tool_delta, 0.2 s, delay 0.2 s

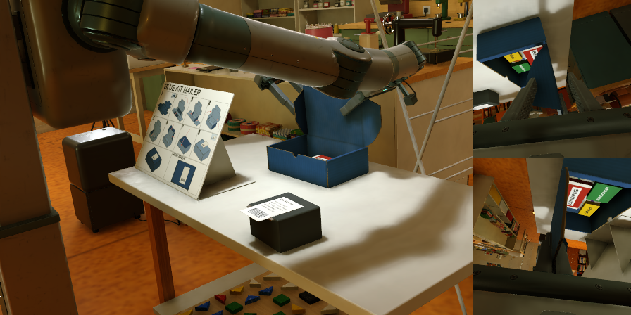R 279 339 1476, -45 59 67, -81 5 -59, 3. L 170 343 1613, 52 64 -56, 80 -14 58, 64. Base. Camera 516, -3 29 96, 100 10 0

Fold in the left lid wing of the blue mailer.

R499500501501500500497 L476504545506491492499 B500500500
